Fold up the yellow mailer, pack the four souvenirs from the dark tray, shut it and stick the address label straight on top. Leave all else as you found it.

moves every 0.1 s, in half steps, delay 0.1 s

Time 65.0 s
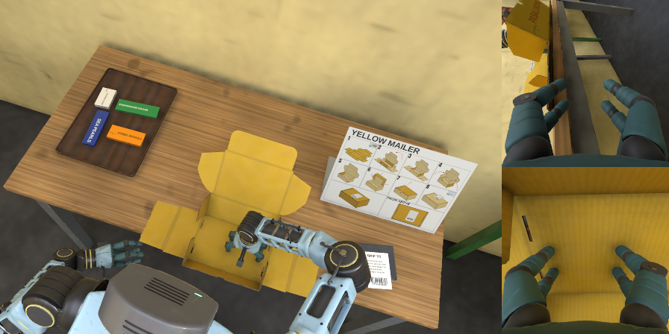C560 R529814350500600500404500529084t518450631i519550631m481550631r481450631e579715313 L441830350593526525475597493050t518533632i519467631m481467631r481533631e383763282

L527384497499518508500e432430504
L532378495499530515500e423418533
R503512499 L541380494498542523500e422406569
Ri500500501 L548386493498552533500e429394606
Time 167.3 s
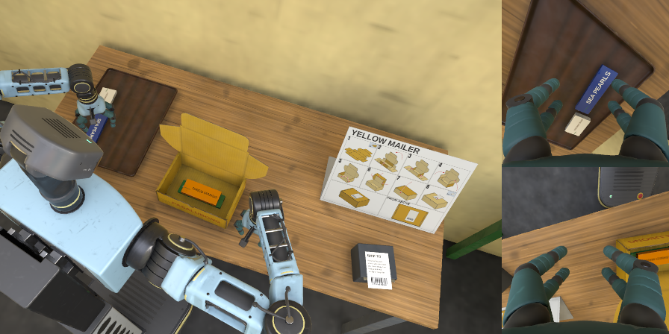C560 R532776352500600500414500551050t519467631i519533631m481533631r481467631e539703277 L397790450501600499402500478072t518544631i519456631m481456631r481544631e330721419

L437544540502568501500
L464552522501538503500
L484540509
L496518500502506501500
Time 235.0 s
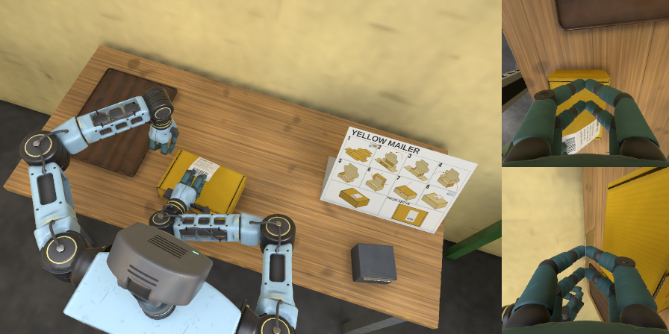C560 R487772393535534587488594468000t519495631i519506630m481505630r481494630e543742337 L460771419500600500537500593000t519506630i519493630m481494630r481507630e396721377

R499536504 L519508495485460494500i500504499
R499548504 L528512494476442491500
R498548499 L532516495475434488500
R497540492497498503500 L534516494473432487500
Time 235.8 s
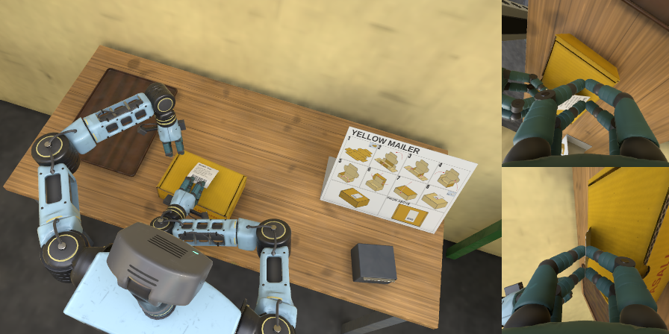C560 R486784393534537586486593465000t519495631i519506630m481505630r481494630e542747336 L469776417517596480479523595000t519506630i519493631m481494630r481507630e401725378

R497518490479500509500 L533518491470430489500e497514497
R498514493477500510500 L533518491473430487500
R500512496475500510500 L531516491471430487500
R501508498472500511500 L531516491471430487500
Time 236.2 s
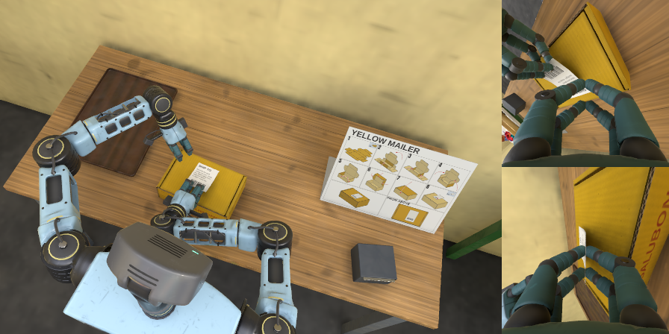C560 R486787391532549581482587454000t519495631i519506630m481505630r481494630e542748335 L475779416533591475447540574000t519506630i519493631m481494630r481507630e401728378

R503506499470500512500 L531516491471430487500
R504504501467500513500i499486493m499487494r499515492 L531514491475436488500
R504504501469500514500 L530516490478444490500
R504502501477500510500 L539520481485462494500
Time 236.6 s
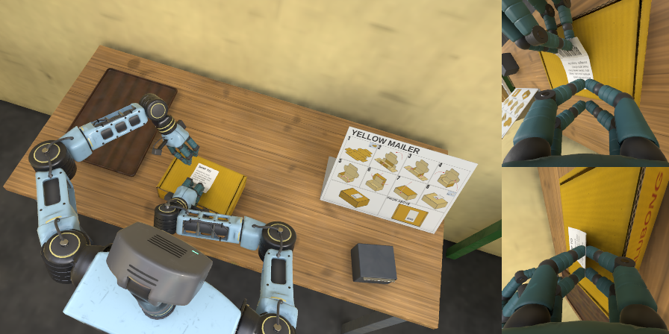C560 R486789391529564571477577440000t519495631i519506630m481505630r481494630e544749335 L480781415549584477427554542000t519506630i519493631m481494630r481507630e397731376

L552530471e512512502
L564536460496492499500
L565540459
R501498496 L546542469
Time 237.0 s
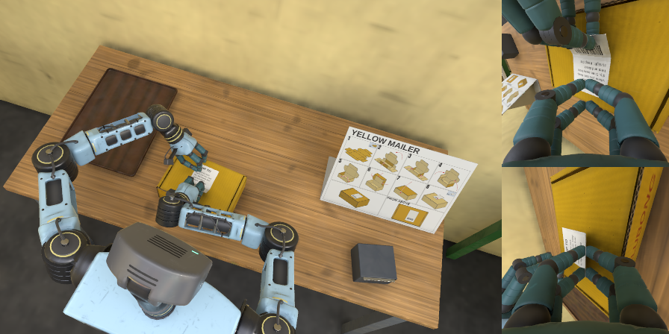C560 R486790392526571566474571434000t519495631i519506630m481506630r481494630e545749334 L489786411553582479424557530000t519506630i519493631m481494630r481507630e398734376

L522544481
L500544494
L489542500
L491530501i500503499
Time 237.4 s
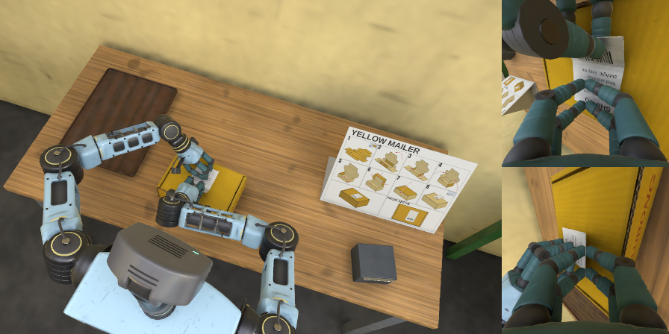C560 R486790392526571566474571434000t519495631i519506630m481506630r481494630e545749334 L493793409554582479424558529000t519505630i519493631m481494630r481506630e401737377

Lt500495498i500512494m500512494r500492496
Lt500492496i500522488m500522488r500486493
Lt500491495i500525486m500525486r500486492
Lt500492496i500526486r500487493
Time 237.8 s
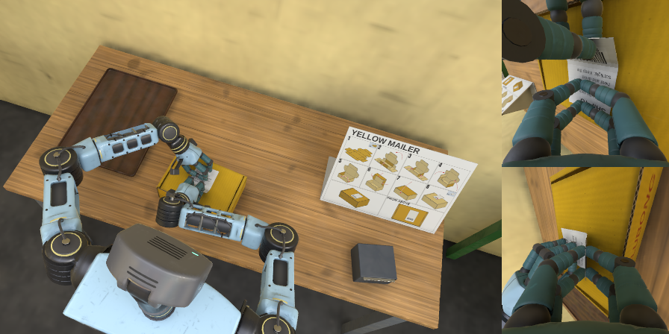C560 R486790392526571566474571434000t519495631i519506630m481506631r481494630e545749334 L492795409554581479424558529000t519499627i519490631m481491631r481500626e401738376

Lr500488494
R501500498
Lt500492497
Li500527486r500488494
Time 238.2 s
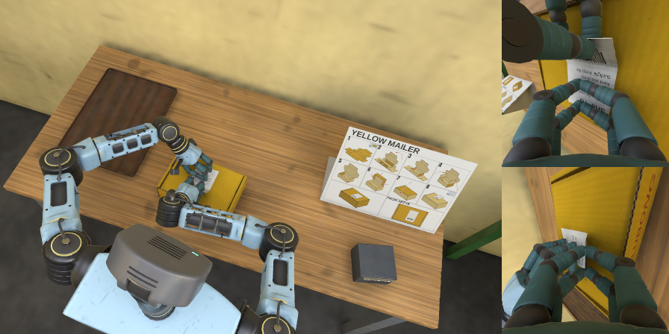C560 R486790392526571566474571434000t519495631i519506630m481506631r481494630e545749334 L492795409554581479424558529000t519499627i519490631m481491631r481499626e401738376

hold
Lm500526486
Lt500492496r500488494
R501496498t500505498i499493497m499493497r499508497
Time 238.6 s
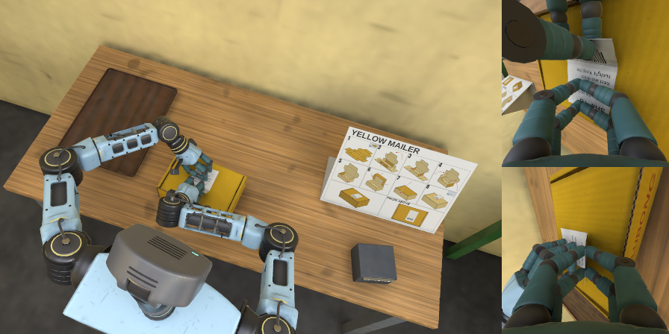C560 R486790392526571566474571434000t519495631i519506630m481506631r481494630e545749334 L492795409554581479424558529000t519498627i519489632m481491632r481499626e401738376

R501494496t500499500i500501500m500501500r500499500 L499512497t500494498i500524489m500522489r500492497
R500492496t500497500i500503500m500503500r500497500 Lt500498500i500517493m500516493r500497500
Rt500495500i500505500m500505500r500495500 L498514499t500500501i500514495m500512495r500501502
Rt500490500i500509500m500508500r500491500 Lt500501501
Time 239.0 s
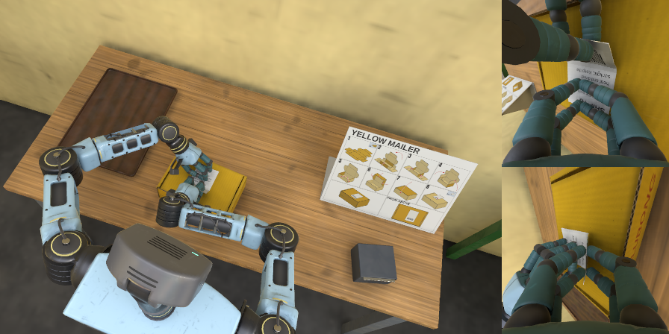C560 R486790392526571566474571434000t519493631i519509631m481509631r481492631e545749334 L491795409554581479424558529000t519498628i519488633m481490632r481499626e401738376

Ri500508499m500508499r500493500 L498516499t500500501i500516494m500514494r500500501
Ri500507499m500507499 Lt500499500i500518492m500516493r500499500
Rt500499500r500498500 Lt500501501i500516494m500514494r500501501
R501498498493500502500 L499518497t500501501r500502502
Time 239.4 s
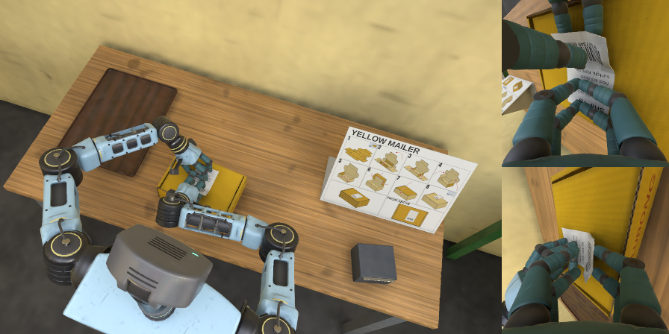C560 R486790391526571566474571434018t519484631i519519631m481518631r481485631e545749334 L491795409554581479424558530000t519497628i519488633m481489633r481498626e401738376

R501498498482500508500m500499500
R502498501472500513500i500499499m500497500 Li500516494
R502498501466500515500 Lr500502502
R502500501464500516500i500498499 L501516498
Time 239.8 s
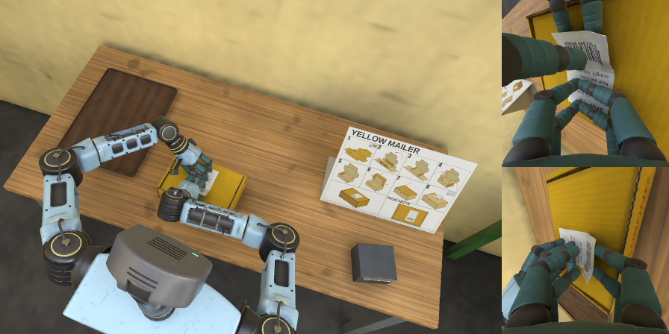C560 R486790392523578559472563428018t519485631i519519631m481518631r481485631e545749334 L491795409554581479424558530000t519497627i519487633m481489633r481497626e401738376

R500500500465500514500m500498500
R501500498465500514500i500499500
R501498498465500512500i500499500
R501500498469500514500i500498500
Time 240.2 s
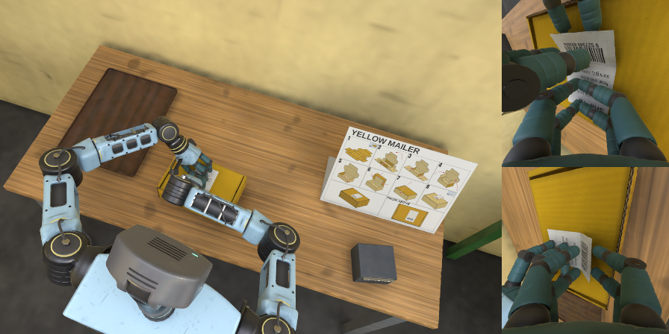C560 R486790391516589542467545417017t519485631i519518630m481516631r481485631e545749335 L491795409554581479424558530000t519497627i519487633m481489633r481498626e401738376

R498498493474500512500
R496494481479500509500i500499500
R491484467484500507500i500499501
R509472454487504506500
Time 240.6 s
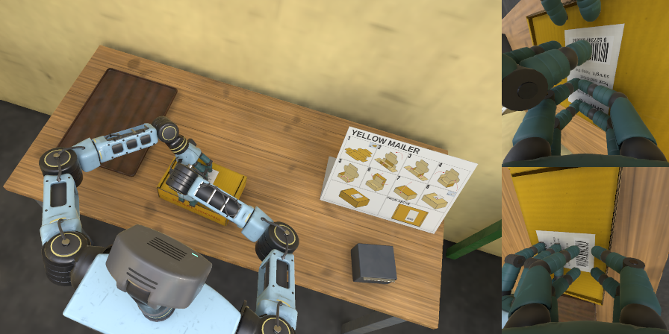C560 R485789389511595528465530411015t519485631i519516630m481516631r481485631e544748335 L491795409554581479424558530000t519497627i519487633m481489633r481497626e401738376

R543460448492510505500e553494490
R576454448493512506500e586474488
R589454453493514506500e599454487
R587462463494514504500e594446485 L503506497
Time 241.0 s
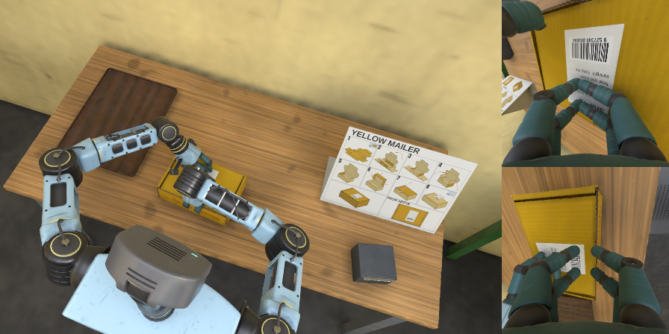C560 R492783381509597524460525412014t519485631i519515631m481515631r481485631e551748334 L491795409554581479424558530000t519497627i519487633m481489633r481497626e401738376

R582470476494514504500e583450480 L508488497
R582476488494514504500e575450477 L510472491
R586478494494514504500e571458471 L511458483r500500501
R593476493494516504500 L505452465t500496498i500516493m500514494r500496499
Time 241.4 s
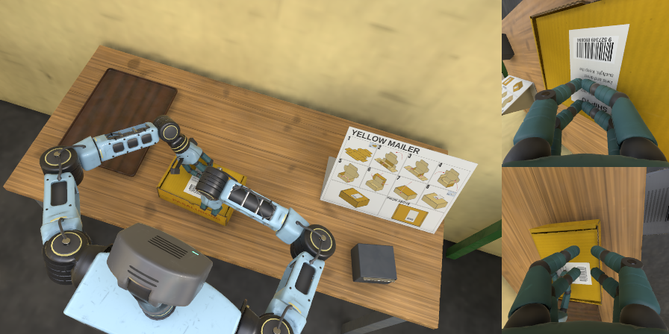C560 R505778378508598520453522414014t519485631i519515631m481515631r481485631e566740331 L492793409553582479424558529000t519502630i519490633m481491632r481502628e401738376

R598474490494518504500 L493460446t500495497i500516492m500515493r500493497
R604474493494518504500 L484480436t500494497i500517492m500515493r500491496
R605474495496518505500 L479506438t500493497i500518491m500516492r500490495
R602476496496518505500 L479526455t500492496i500520490m500517491r500488494
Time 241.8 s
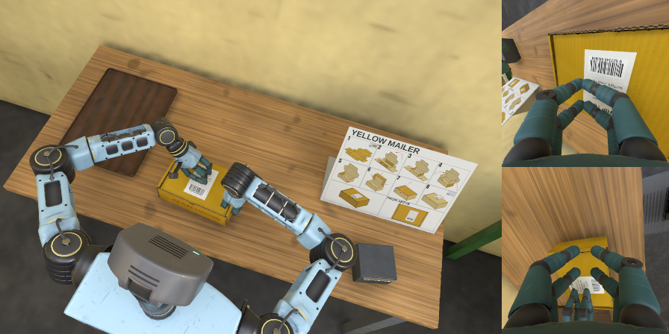C560 R521774377507598517444518419014t519485631i519515631m481515631r481485631e577736325 L491788401554582480424557530000t519502630i519491632m481493632r481503629e396735375

R596478496497516503500 L481536476i500521489m500519490r500487493
R585480496497516503500 L484540492t500493497i500518491m500516492r500490495
R574484496497514503500 L483542500t499500500i500508496m500506497r500500499
R557488496 L486534503t500501500i500507497m500505498r500501500
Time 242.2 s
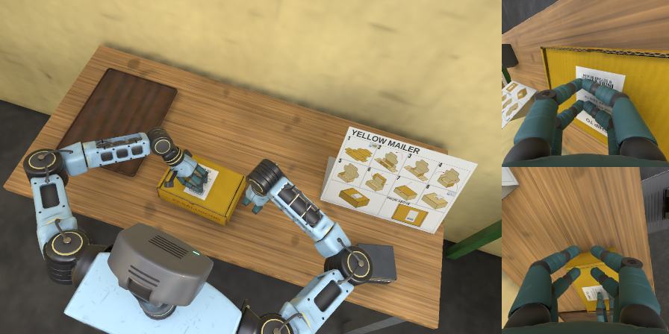C560 R536771377505599514437514424014t519485631i519515631m481515631r481485631e585734317 L488793397554582479424558530000t519502630i519491632m481493632r481503629e392737373

R534492496497506501500 L489522500m500505497
Lt500497498i500516492m500515493r500495498
Lt500493496i500525486m500524487r500489494
Lt500492495i500527484m500526485r500488493
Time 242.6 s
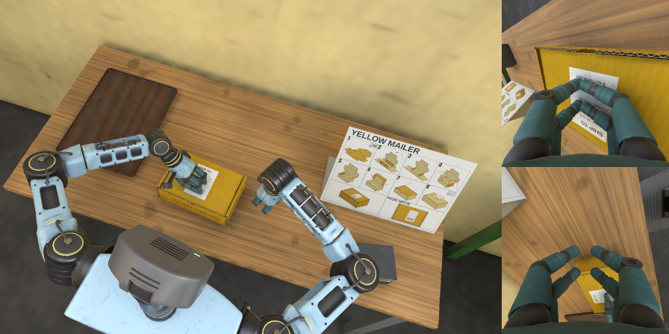C560 R542769376505599513434513426014t519485631i519515631m481515631r481485631e588733313 L488795397554581479424558530000t519499627i519489633m481490632r481499626e392738372

Lt500493497i500525486m500524487r500490495
Lt500497500i500519491m500518491r500496499
Lt500500502i500514495m500513495r500501503
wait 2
R497500501
Lr500502501
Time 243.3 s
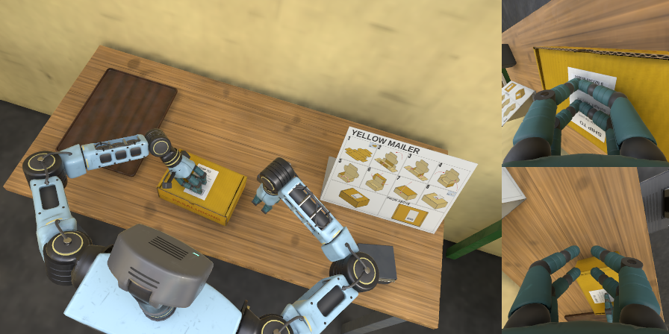C560 R542769376505599513434513426014t519485631i519515631m481515631r481485631e588733314 L487796397554581479424558530000t519497628i519488634m481489633r481497626e391738372

Lt500502501i500515494m500513495r500503502
R499500502 Lt500501501i500516493m500514494r500502501
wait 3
Rt500494500i500506500m500506500r500494500 L496476499i500515494r500502502
Rt500482500i500518500m500518500r500482500 L489440502t500509503i500507496m500505497r500510504e490470503
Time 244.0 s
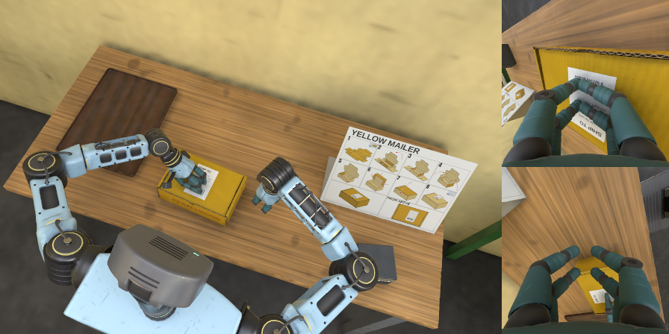C560 R542770377505599513434513426014t519485631i519515631m481515631r481485631e588733314 L487796397554581479424558530000t519497628i519488633m481489633r481498626e392738372

L466408515t500522503i500491498m500490499r500523505
L435396529t500531502i500479498m500478499r500530503
L397406546t500527500i500477499m500476499r500526501
Rm500502500r500498500 L369422563m500484499
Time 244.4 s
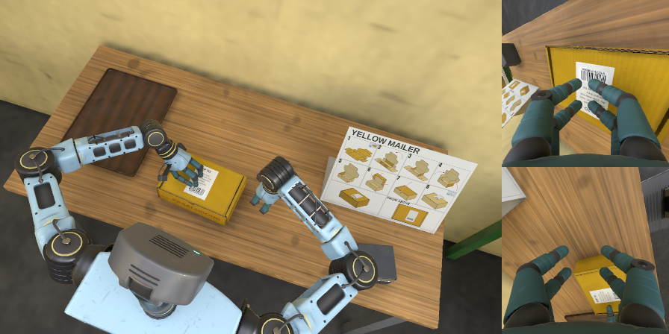C560 R542770377505599513434513426047t519468631i519531632m481531631r481469631e588733314 L483784400554582479424557529018t519517632i519483632m481483632r481516631e388733371

R499500497 L352434574
L347440574i500497500m500497500
L364448565r500501500
L388456551
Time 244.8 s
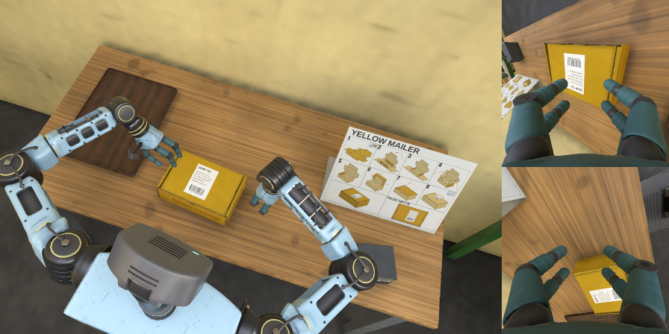C560 R542770377505599513434513426050t519467631i519533631m481533631r481467631e588733314 L460773410554582479424558529050t519533631i519467631m481468631r481533631e379728365

L428472530e493488495
L464484516e498488499
hold
hold
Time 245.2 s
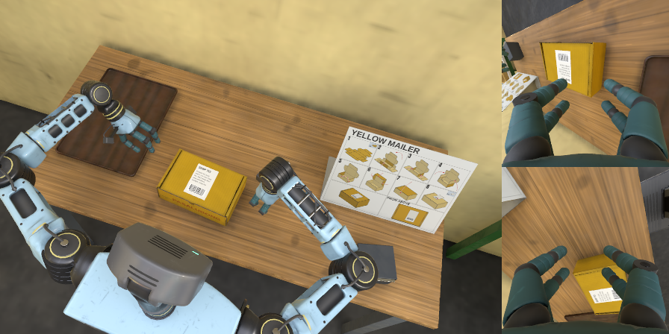C560 R542770377505599513434513426050t519467631i519533631m481533631r481467631e588733314 L446767417554582479424558529050t519533631i519467631m481467631r481533631e376726363

hold
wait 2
L501498496
R502500494 L504498495
hold
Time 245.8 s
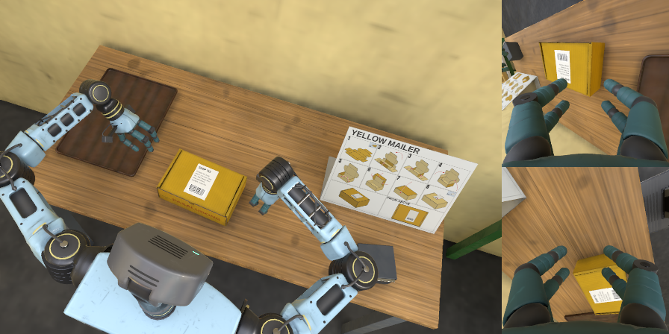C560 R542770377505599513434513426050t519467631i519533631m481533631r481467631e588733314 L445767417554582479424558529050t519533631i519467631m481467631r481533631e376725363

hold
hold
hold
hold
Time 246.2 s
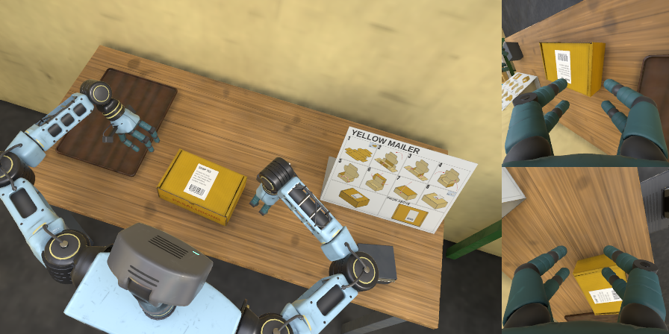C560 R542770377505599513434513426050t519467631i519533631m481533631r481467631e588733314 L446767417554582479424558530050t519533631i519467631m481467631r481533631e376725363

hold
hold
hold
hold
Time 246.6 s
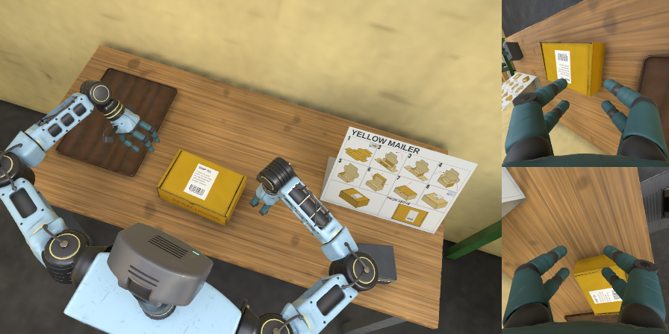C560 R542770377505599513434513426050t519467631i519533631m481533631r481467631e588733314 L446767417554582479424558530050t519533631i519467631m481467631r481533631e376725363

hold
hold
hold
hold
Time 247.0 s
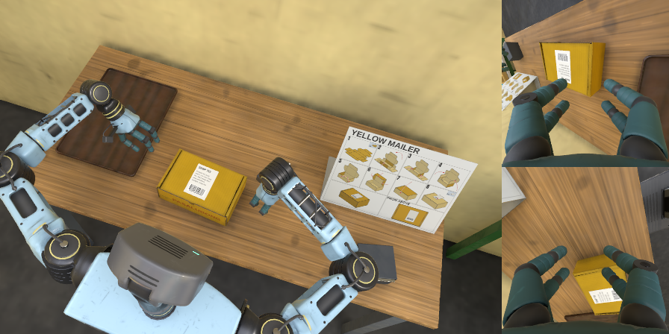C560 R542770377505599513434513426050t519467631i519533631m481533631r481467631e588733314 L446767417554582479424558530050t519533631i519467631m481467631r481533631e376725363

done
